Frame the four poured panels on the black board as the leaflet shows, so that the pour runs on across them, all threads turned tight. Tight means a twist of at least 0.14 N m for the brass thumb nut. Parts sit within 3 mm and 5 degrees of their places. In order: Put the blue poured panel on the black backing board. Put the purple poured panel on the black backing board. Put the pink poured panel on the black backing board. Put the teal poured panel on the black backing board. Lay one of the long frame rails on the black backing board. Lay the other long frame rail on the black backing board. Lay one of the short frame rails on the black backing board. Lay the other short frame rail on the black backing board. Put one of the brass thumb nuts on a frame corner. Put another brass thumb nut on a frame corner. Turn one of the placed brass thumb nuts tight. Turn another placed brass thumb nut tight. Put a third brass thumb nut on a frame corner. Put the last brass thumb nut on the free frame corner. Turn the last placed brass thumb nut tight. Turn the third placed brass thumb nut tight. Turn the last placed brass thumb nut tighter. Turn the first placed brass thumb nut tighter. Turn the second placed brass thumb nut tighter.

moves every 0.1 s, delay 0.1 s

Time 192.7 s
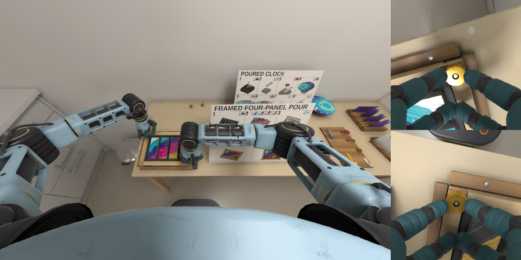C557 R499655306501600500400501499014t518485631i519516631m481506627r481494627e574591293 L440655340501600500548500588015t519515630i519484631m481494627r481506627e397578279 E500557

R510500494501568500500 L491499492500573500500
R509500492500568500500i499486494 L489498495500573499500
R507500491500568500500e506517485 L488498497500573499500
R504500490501568500500e504517484 L488499500501573499500
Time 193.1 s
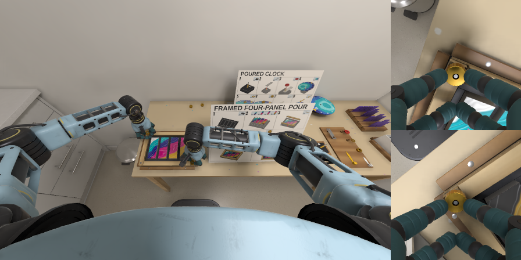C557 R503655305501600499431501572014t518485631i519515630m481506627r481494627e577597288 L437655338501600499598499519015t519515630i519484631m481494627r481506627e395575278 E500557

R502500489501568500500e501518483 L489499502501573500500
R500500488501568500500t501509497i499489496m500497499r500503499 L490499505501573500500
R498501489501568500500t501506498i499496499m500502501r500498501 L491499507501573500500
R495501489501568500500 L493499509501573499500
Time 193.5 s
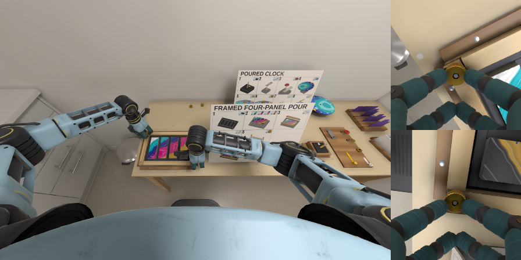C557 R504655301500600499506500600012t518485631i519513630m481507627r481494627e577604281 L433655339501600499577499436015t519515630i519484631m481494627r481506627e394574279 E500557

R493501490501568500500 L495499510501573500500
R492501492501568500500e485520477 L498499511501573500500
R492502493501564500500i499496499e484517479 L500499511500569500500
R495502495501545500500i500494498 L501498507500548500500
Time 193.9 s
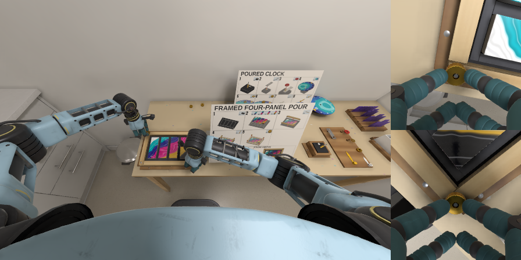C557 R502654298500600500582500557010t519488629i519514630m481508628r481492628e573611273 L432655343501600499490500401015t519516630i519484631m481494627r481506627e396573281 E500557

R498502497500524500500 L501498503500525500500
hold
hold
hold
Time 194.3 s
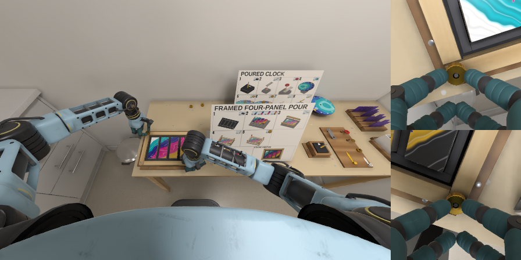C557 R501654297500600500593500538009t519488629i519513630m481508628r481492628e572612271 L432655344501600499468499405015t519516630i519485631m481494627r481506627e397573282 E500557

R501500499500500500500t500504499i500493498m500498500r500502500
Rt500505499i500492497m500496499r500503499
Rt500506498i500491497m500495498r500505498
Rt500506498i500492497m500494498r500506498
R501500499500500500500t500507498i500491496m500493497r500507497
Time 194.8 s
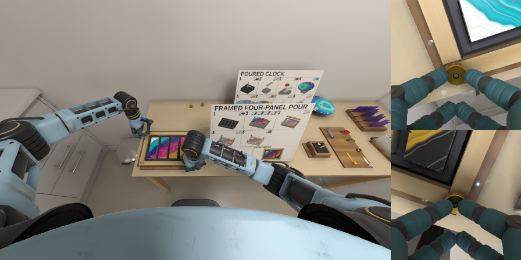C557 R501654297500600500593500537004t519490629i519510629m481506628r481494628e572612271 L432655344501600499469499405015t519516630i519485631m481494627r481506627e397573281 E500557

Ri500490496r500507497
hold
R501500499t500507497
Lt500491497i500517493m500505498r500495498
R501501499500499500500t500505498i500492497m500496498r500504498 Lt500495499i500508497m500502499r500498499
R501503499500498499500t500498500i500501500m500505501r500495501 Lt500501500i500499500m500499500r500501500
R501503499500497499500t500490502i500510502m500514503r500486503 L501499499500499500500t500502500i500498500m500497500r500503500
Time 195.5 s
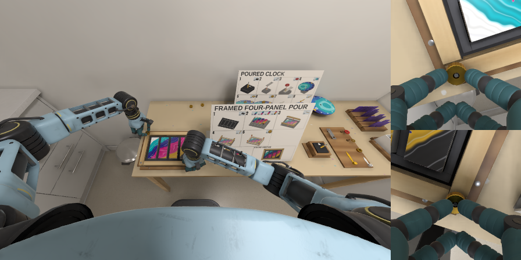C557 R501654297500600500593500537004t519489629i519509629m481507628r481493628e572612271 L432655344501600499469499405017t519516631i519484631m481493628r481507627e397573281 E500557

R500503498500497499500t500488502i500513502m500516503r500484503 Lt500504500i500496500m500495500r500505500
R502503500500483500500t500487502i500515502r500488502 L500499496500484500500t500506500i500494500m500490502r500509502
R505503502500462500500t500488502 L500499492500461500500t500504500i500496499m500489502r500510502
R507500505500444500500t500497500i500503500m500502500r500498500 L500499489500441500500t500501500m500491502r500509502
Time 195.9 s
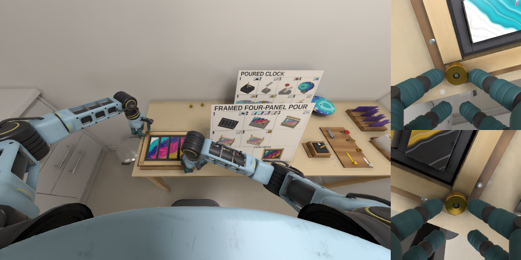C557 R502655297501600500579499561031t519475631i519523631m481522631r481478631e573611272 L431655342501600499496499400028t519522631i519478631m481483629r481516629e396573280 E500557

R508499506500435500500t500501500e514479525 L503499488500431501500m500494502r500506502
R507499508499432500500e513477526 L505499489500429501500r500504501
R505499510499432500500e510477525 L507499489499428500500m500498501r500503501
R502499510499432500500e505478523 L509499491499428500500
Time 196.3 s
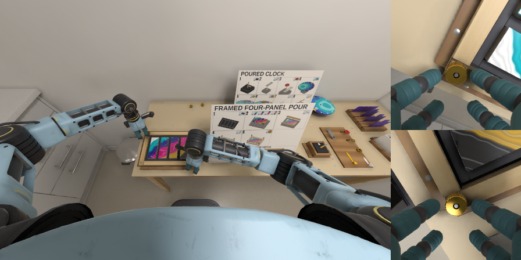C557 R504655300501600500520499598029t519477631i519523631m481522631r481478631e577604281 L432655339501600500565499424027t519521631i519478631m481479631r481521630e394574278 E500557

R500499510499432500500 L510499493500428500500t500501500m500499500
R498499509499432500500 L512499495500428501500
R496499509499432500500 L512499497500428500500
R494499508499432501500 L513499500499428500500
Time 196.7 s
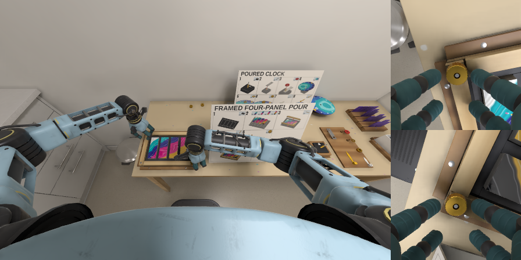C557 R503655304501600500442500581029t519477631i519523631m481522631r481478631e577597288 L436655338501600500600499500028t519522631i519478631m481478631r481522631e395576278 E500557

R492499506499432501500 L512500502499428500500
R491499504500432501500 L510499505499428501500
R490499502500432500500e489481515 L509499507500428501500
R490499500500432500500e489481515 L507499508500428501500
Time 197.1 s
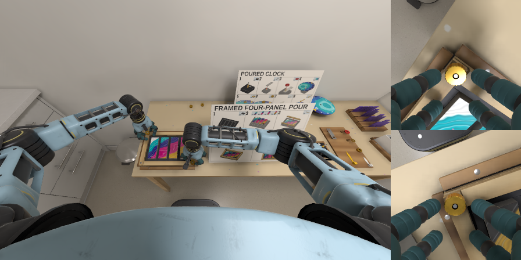C557 R499655305500600500401500512029t519477631i519523631m481522631r481478631e574591293 L439655339501600499564500577028t519522631i519478631m481478631r481522631e397579279 E500557

R490499497500432500500 L506499509500428500500
R491499495499432500500 L503499510500428500500e509505506
R492499493499432500500 L501499510500428500500e509504506
R493499492500432500500 L498499510500428501500
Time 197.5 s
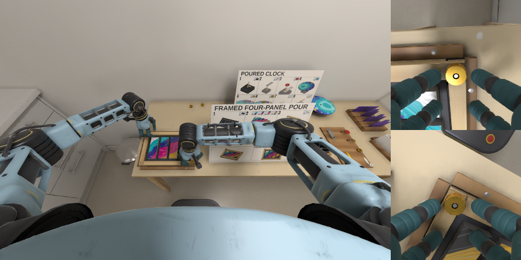C557 R496655304501600500430500428029t519477631i519523631m481522631r481478631e570585297 L441655343501600500472501596028t519522631i519478631m481478631r481522631e400581281 E500557

R495499490500432500500 L496499509499428501500
R497499489500432500500 L494499507499428501500
R499500488499432500500 L491499506500428500500
R501500489499432500500 L490499504500428500500
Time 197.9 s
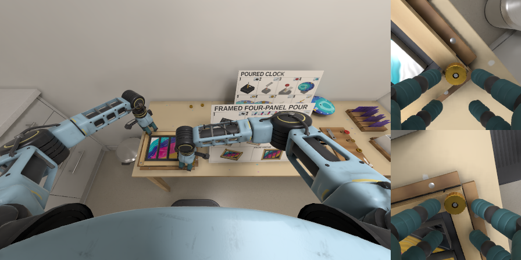C557 R494655301501600500495500400029t519477631i519523631m481522631r481478631e568581299 L438655346501600499414501550028t519522631i519478631m481478631r481522631e402583281 E500557

R503499489500432500500 L489499502500428501500
R505499489500432501500 L490500499499429501500
R508499490500432500500 L490499497500429501500
R507500493499446500500 L492499496500443500500
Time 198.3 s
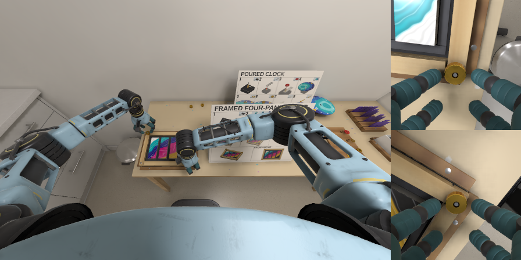C557 R496655298500600500570500429029t519477631i519523631m481522631r481478631e568576301 L435655347501600499406500467028t519522631i519478631m481478631r481522631e401584279 E500557

R505499496499468500500 L496499496500466500500
hold
hold
hold
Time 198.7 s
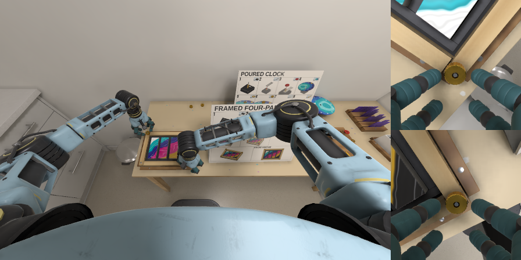C557 R497655297500600500587500451029t519477631i519523631m481522631r481478631e569575302 L433655346501600499420500440028t519522631i519478631m481478631r481522631e401585278 E500557

Rt500501500m500499500 Lm500501500
Rt500511500i500489500m500489500r500511500 Lt500489500i500511500m500511500r500489500
R501500499501501500500 L501499500500501500500
Rt500506500i500490500m500495500r500507500 Lt500499499i500503499m500503499r500497499
R501500499500501500500t500500499i500501500m500496500r500504500 L501499500500502500500t500494497i500512495m500511495r500489495
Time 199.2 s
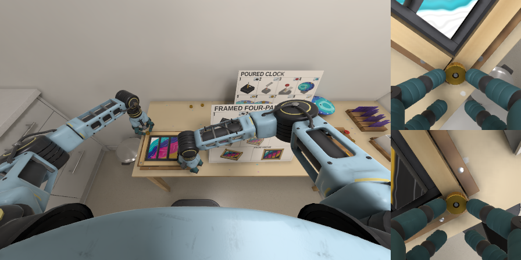C557 R497655297500600500587500450016t519485632i519517631m481514631r481486631e569575302 L433655346501600499419500441016t519516631i519483631m481486631r481514631e401585278 E500557

R501500499500501500500t500510496i500488495m500490496r500510496 Lt500486493i500523488m500521489r500480489
R500500500500505500500t500518492i500477489m500479489r500520489e498498501 L502499500500504500500t500482492i500527486m500525486r500475486
R498500502500524500500t500523489i500469483m500473484r500526484 L504500500501518500500t500487495i500519491m500515493r500486493
R496500504500546500500t500517492i500476488m500484491r500516491 L506501501501534500500i500518491m500515492r500485492
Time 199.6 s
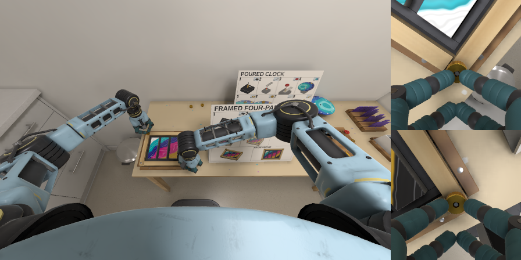C557 R496654297500600500585500447003t519491629i519510629m481505628r481494628e568574302 L433655347501600499417500444004t519511628i519491628m481495627r481506627e401585279 E500557

R495502507500561500500t499513494m500484491r500516491 L508501501501546500500t499488495i500519490m500516491r500484492
R496502509500567500500t499514494i500478489m500483490r500517491 L509501501500550500500t499487494i500520489m500517490r500483491
R498502510500569500500t499515493i500477488m500482489r500518489 L509501499500551500500i500522489m500518490r500482490
R500502510501570500500t500516492i500476486m500481488r500519488 L509501498501552500500t499486494i500523488m500519489r500481489
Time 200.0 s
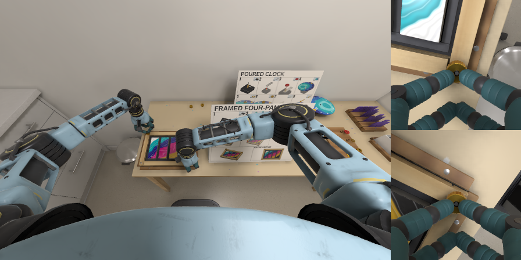C557 R494654300501600500521500402004t519491629i519510629m481505628r481495628e568579300 L436655347501600499400501501004t519511628i519491628m481495627r481506627e402584281 E500557

R502502510501570500500 L509501497501552500500
R504502509501569500500e506513494 L508501496501552500500
R506502508501569501500e508513493 L507501495501552500500
R508502507501569501500t499516492i500477487m500481489r500518489e510513492 L507501494501552500500
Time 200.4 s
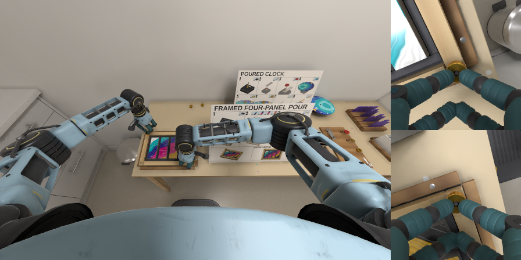C557 R495654304501600500451500413004t519490629i519510629m481505628r481495627e569584298 L439654347501600499415501552004t519510629i519491629m481495627r481506627e402583281 E500557

R510502505500570501500e511514491 L506501493501552500500
R511502503500570500500m500482489 L505501492500552500500
R511502501500569500500t500515493i500477488r500518490 L503501492500552500500
R511502499501569500500 L502501492500552500500
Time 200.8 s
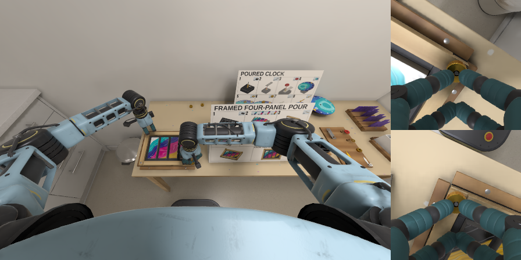C557 R498654306500600500401500488004t519490629i519511629m481505628r481495628e573588295 L441654344500600499468501595004t519510629i519490629m481495627r481506627e401581281 E500557

R511502497501569500500i500478488m500482490 L501501492501552499500
R510502495501570500500 L499501492501552499500e494493498
R509502493500569500500i500479488m500483490r500517490 L498501492501552499500e494492498
R508502491500569500500t499514493i500479489m500484491r500516491 L497501492501552499500
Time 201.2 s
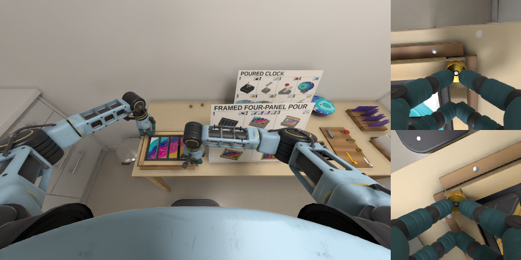C557 R502654305500600500418500557004t519490629i519510629m481505628r481495628e577595290 L441654342501600499522500598004t519510629i519490629m481495627r481506627e398579281 E500557

R506502490500569500500i500480489 L496501493500552500500
R504502489500570500500r500515491 L495501494500552500500
R502502488500570500500e498520481 L494501495500552500500
R500502489500566499500 L494501496501549499500
